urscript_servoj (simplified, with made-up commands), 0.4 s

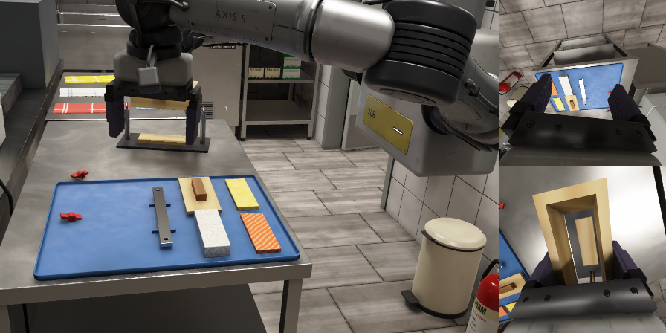R joints 95 81 -95 100 -102 70 35, 516 -540 1029, 40 -9 -91, -23 -97 0, 80. L joints 118 39 -109 80 112 -92 110, 592 269 1179, 1 -2 -100, 95 -31 1, 94. Torso joints 324. Base. Camera 633 960 1415, -23 -89 -39, -97 23 6
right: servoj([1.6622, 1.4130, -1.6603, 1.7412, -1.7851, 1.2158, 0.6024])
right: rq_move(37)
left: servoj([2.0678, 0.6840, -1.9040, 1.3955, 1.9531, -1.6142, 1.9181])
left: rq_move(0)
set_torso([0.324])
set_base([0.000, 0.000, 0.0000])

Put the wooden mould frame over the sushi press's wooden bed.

right: servoj([1.5333, 1.4022, -1.7056, 1.7208, -1.8498, 1.0529, 0.6396])
right: rq_move(64)
left: servoj([2.0679, 0.6829, -1.9039, 1.3939, 1.9531, -1.6143, 1.9175])
set_base([0.000, 0.000, -0.0001])
